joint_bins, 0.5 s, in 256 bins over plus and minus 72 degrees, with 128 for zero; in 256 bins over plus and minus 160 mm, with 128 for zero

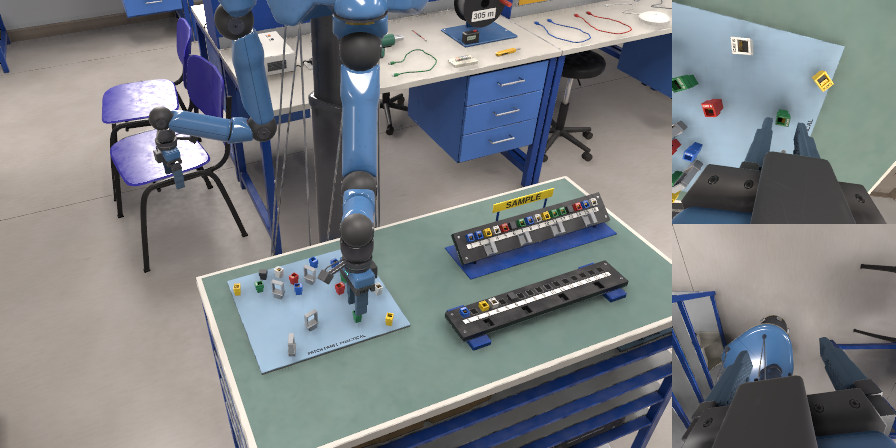R joints 44 -13 124 0 -111 -19, 271 -400 -7, 0 0 -100, -42 -91 0, 94. L joints 31 25 90 0 -113 116, 509 469 67, 3 2 -100, 55 83 3, 32. Torso joints 697. Base. Camera 1400 1024 1148, -65 -44 -62, -55 84 -3

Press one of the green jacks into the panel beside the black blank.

128 128 128 128 128 128 255 128 129 119 128 132 128 86 128 128 128 128
